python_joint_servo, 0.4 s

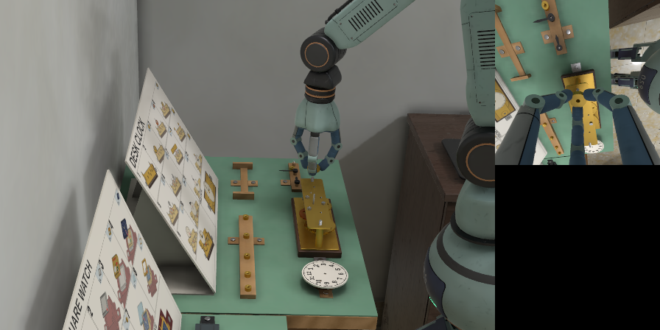R joints 22 -4 131 7 43 -166, 282 -117 903, 0 0 -100, -75 66 0, 19, tips 0 -17 146, 16 9 146, -15 9 146. Torso joints 166. Base. Camera 469 1387 1687, -3 -89 -46, -100 1 4
arm.servo_j([0.391, -0.078, 2.286, 0.114, 0.756, -2.892])
arm.gripper.move(0.019)
arm.move_thumb(0.000, -0.017, 0.146)
arm.move_index(0.016, 0.009, 0.146)
arm.move_middle(-0.015, 0.009, 0.146)
torso.move(0.166)
base.move(0.000, 0.000, 0.000)

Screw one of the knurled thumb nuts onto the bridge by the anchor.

arm.servo_j([0.387, -0.060, 2.293, 0.116, 0.731, -2.909])
arm.gripper.move(0.004)
arm.move_thumb(0.000, 0.000, 0.137)
arm.move_index(-0.006, -0.003, 0.132)
arm.move_middle(0.005, -0.004, 0.133)
